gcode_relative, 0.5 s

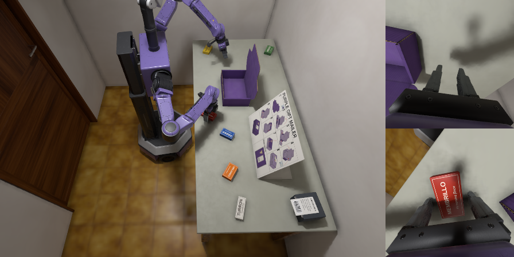R 342 -321 19, 0 0 -100, 68 74 0, 85. L 543 123 117, 34 -6 -94, 17 99 0, 37. Base. Camera 113 -1143 1193, 7 53 -85, 99 -16 -1

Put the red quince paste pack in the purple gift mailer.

T1 G91 G1 X-0.2 Y0.3 Z0.0 A0.0 B0.1 C0.0 S47.4
